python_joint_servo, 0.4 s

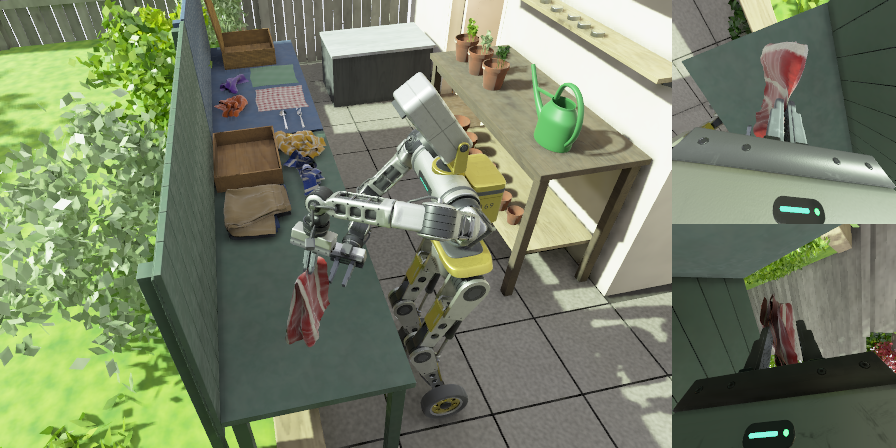R joints 35 13 -63 108 -164 38 22, 428 158 987, 51 82 -26, -85 53 0, 34. L joints -41 147 47 85 116 -79 94, 521 255 1165, 22 15 -96, 83 -54 11, 4. Torso joints 440. Base. Camera 591 1146 2112, -12 -74 -66, -98 19 -3
right.servo_j([0.604, 0.224, -1.097, 1.889, -2.854, 0.655, 0.376])
right.gripper.move(0.034)
left.servo_j([-0.713, 2.564, 0.815, 1.480, 2.024, -1.385, 1.636])
left.gripper.move(0.004)
torso.move(0.440)
base.move(0.000, 0.000, 0.000)

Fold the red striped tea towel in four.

right.servo_j([0.632, 0.149, -1.105, 1.771, -2.851, 0.618, 0.358])
left.servo_j([-0.712, 2.564, 0.816, 1.478, 2.025, -1.386, 1.636])
left.gripper.move(0.006)
torso.move(0.439)
